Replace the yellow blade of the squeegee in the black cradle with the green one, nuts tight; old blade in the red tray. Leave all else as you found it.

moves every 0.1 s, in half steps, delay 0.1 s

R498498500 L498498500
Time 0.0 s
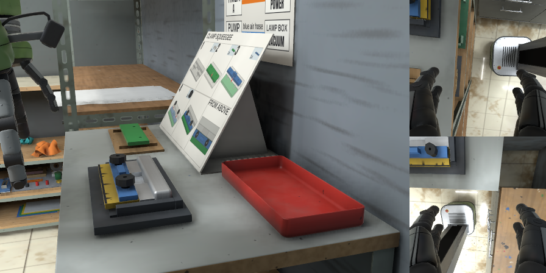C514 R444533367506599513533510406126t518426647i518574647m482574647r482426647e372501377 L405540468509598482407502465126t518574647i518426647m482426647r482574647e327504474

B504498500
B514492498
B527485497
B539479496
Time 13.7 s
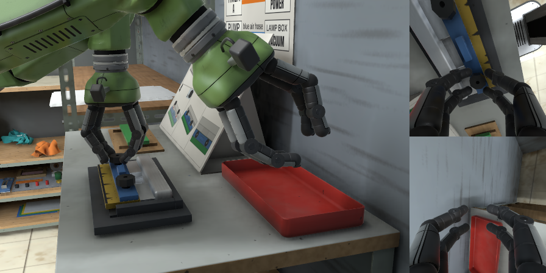C514 R528532372568573498430565471030t518477647i518523647m482523647r482477647e410505375 L461555440500600500402500522021t518519647i518482647m482483647r482518646e391519459

L498498502500608500500
L498500502500608500500
L498500502500608500500
L498498502500608500500
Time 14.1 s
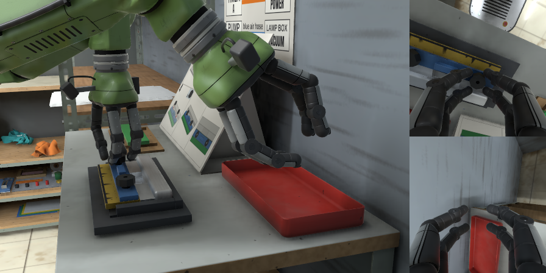C514 R528532372568573498430565471030t518477647i518523647m482523647r482477647e410505375 L461556440500600500450500587017t518517647i518483647m482483646r482517646e390517459

L498498502500608500500
L498498500500608500500
L498498502500606500500
L498498502500608498500
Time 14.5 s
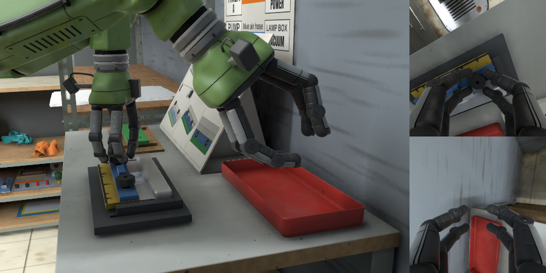C514 R528532372568573498430565471030t518477647i518523647m482523647r482477647e410505375 L461555440500600500530500595017t518516647i518483647m482483646r482517646e389513460

L498500502500608498500
L498500500500608500500
L496498499500608500500
L498498502500608500500
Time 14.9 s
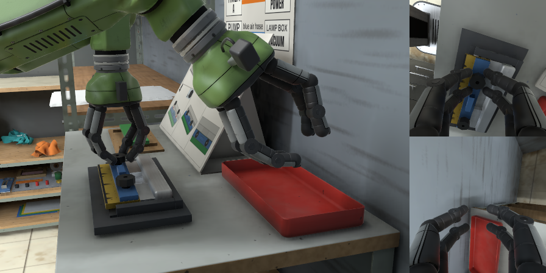C514 R528532372568573498430565471030t518477647i518523647m482523647r482477647e410505375 L461555440500600500591500542017t518516647i518483647m482483646r482517646e389510460

L498500502500608500500
L498498502500608500500
L498498502500608498500
L496500501500608498500
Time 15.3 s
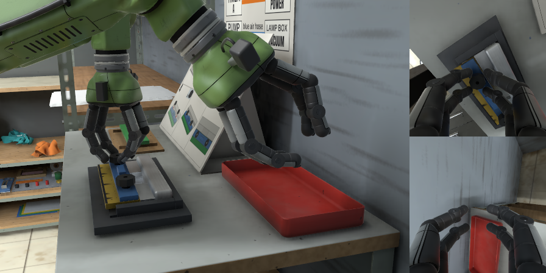C514 R528532372568573498430565471030t518477647i518523647m482523647r482477647e410505375 L461555440500600500592500462017t518516647i518483647m482483646r482517646e388507460

L496498501500608500500
L498498502500608500500
L498498500500608500500
L498498500500608500500
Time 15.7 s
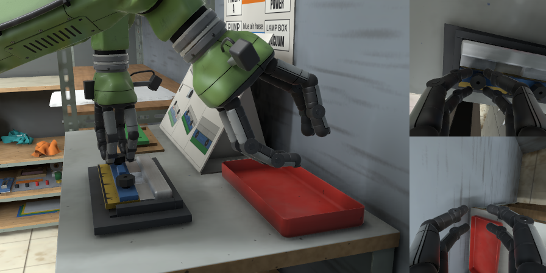C514 R528532372568573498430565471030t518477647i518523647m482523647r482477647e410505375 L461555440500600500535500406017t518516647i518483647m482483646r482517646e387504460

L498500502500600500500
L498500502500562500500
L498498502498522500500
hold
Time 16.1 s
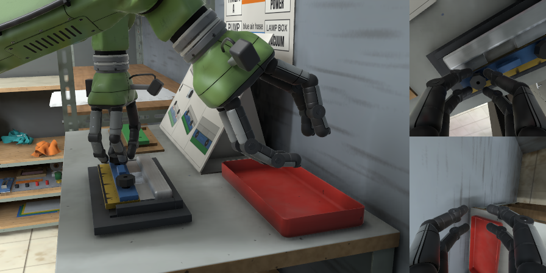C514 R528532372568573498430565471030t518477647i518523647m482523647r482477647e410505375 L461555440500600500476500403017t518516647i518483647m482483646r482517646e387501460

hold
L498500502500498500500t500497500i500503500m500502500r500498500
L498500502500496500500t500495500i500505500m500505500r500496500
Lt500495500i500505500r500496500
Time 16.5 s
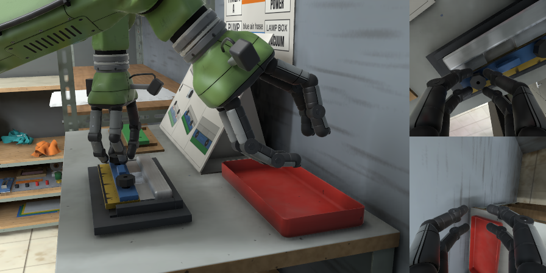C514 R528532372568573498430565471030t518477647i518523647m482523647r482477647e410505375 L461556440500600500477500403014t518515647i518485647m482484646r482516646e387501460

L498498500500498500500t500495500i500505500m500505500r500496500
L498498500500496500500t500495500i500505500m500505500r500495500
L498498502500492498500t500495500i500505500m500505500r500501500
L498498502500480498500t500500499i500506500m500501500r500501500
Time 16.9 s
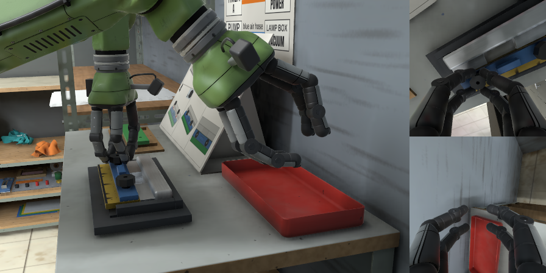C514 R528532372568573498430565471030t518477647i518523647m482523647r482477647e410505375 L461555440500600500480500402004t518509647i518490647m482489647r482512647e387501460

L498498502500462500500t500498499i500503499m500502499r500497499
L496500501500432500500t500491496i500510495m500511495r500487495
L496500499500408500500t500486494i500516491m500518491r500480491
L498498502500396500500t500486493i500517491m500519491r500480491
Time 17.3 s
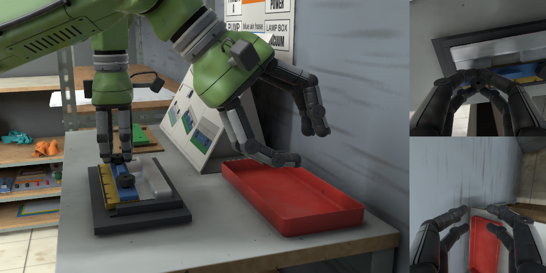C514 R528532372568573498430565471030t518477647i518523647m482523647r482477647e410505375 L461556440500600500519500402000t519507646i518493646m482492646r482511646e387502460

L498496502500392500500t499486493i500519490m500519490r500482491
L498496502500392500500t499485492i500521488m500521489r500481490
L498496500500392500500i500522487m500521488r500480489
L498496500500394500500t499485492i500522488
